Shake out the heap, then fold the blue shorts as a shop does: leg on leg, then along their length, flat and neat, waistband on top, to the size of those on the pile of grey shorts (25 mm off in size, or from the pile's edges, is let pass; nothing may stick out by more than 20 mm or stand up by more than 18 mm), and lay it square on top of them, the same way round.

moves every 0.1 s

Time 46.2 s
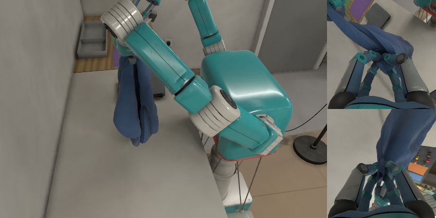C543 R482587443449575458569506428000t500491624i508500625m500505627r489500624e534583522 L482598415499576565600500501013t500513623i513500622m500486622r485500623e534601355

Lt500532499i537500500m500463499r465500499
Lt500522497i519500499m500481499r478500498
Lt500508499i506500499m500494499r493500499
Lt500500501i499500500m500501500r501500500
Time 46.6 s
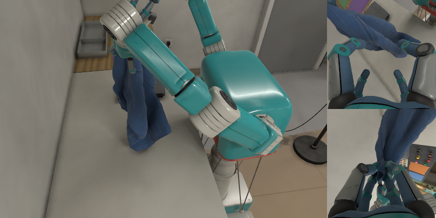C543 R481585444449575457568505427000t500491624i508500625m500505627r489500624e534583523 L482599414500576565600500501078t500547622i545500622m500455622r453500622e534602355

R501498500 Lm500502501r504500501
hold
hold
hold
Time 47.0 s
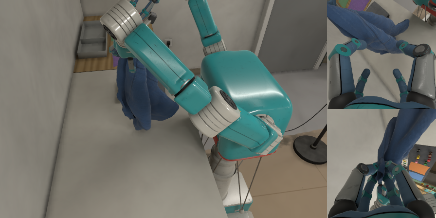C543 R481585444449575457568505427000t500491624i508500625m500505627r489500624e534583523 L482599414500576564600500501073t500544623i543500623m500457623r457500623e534602355

hold
hold
hold
hold
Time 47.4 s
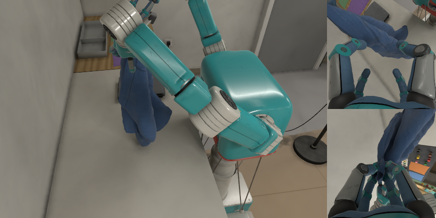C543 R481585444449575457568505427000t500491624i508500625m500505627r489500624e534583523 L482599414500576564600500501073t500543623i543500623m500457623r457500623e534602355

hold
hold
hold
hold
